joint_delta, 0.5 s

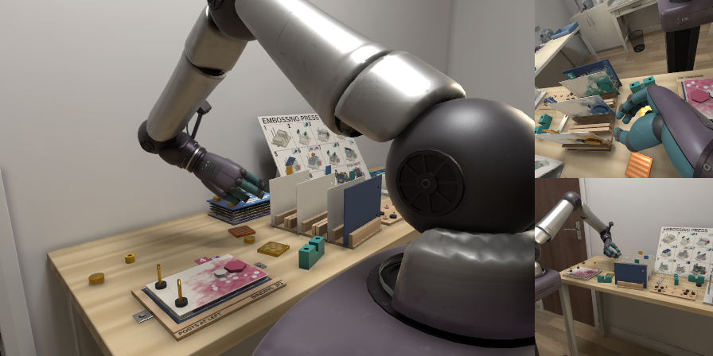R joints 6 56 6 67 -42 101 -142, 530 -193 117, 0 -81 -58, -98 11 -15, 13, tips 15 33 124, 23 61 125, 7 61 125, -10 40 66, -21 39 60. Torso joints 626. Base. Camera -23 296 298, 71 -67 -21, -69 -72 -3

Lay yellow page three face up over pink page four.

R483531468501390501405500t500500500i500500500m500500500r500500500l499500500 B500500500
